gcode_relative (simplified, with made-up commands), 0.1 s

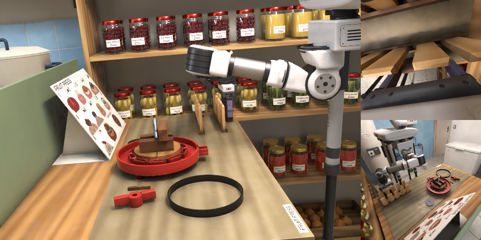R 466 -394 43, 0 0 -100, 6 -100 0, 99. Base. Camera 669 1052 432, 0 -96 -27, -100 2 -8

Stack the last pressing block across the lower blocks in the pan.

G91 G1 X-0.1 Y0.0 Z6.4 A0.0 B0.0 C0.0 S89.1
